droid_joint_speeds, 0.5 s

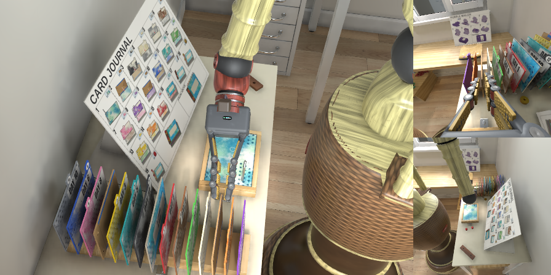R joints -16 13 44 112 79 61 17, 311 328 915, -31 80 -51, 95 30 -9, 13. Torso joints 224. Camera 99 953 1876, 24 -59 -77, -90 -43 5

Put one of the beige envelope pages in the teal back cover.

[-0.05, 0.02, 0.02, -0.02, 0.06, -0.01, -0.02, 1.00, 0.000]
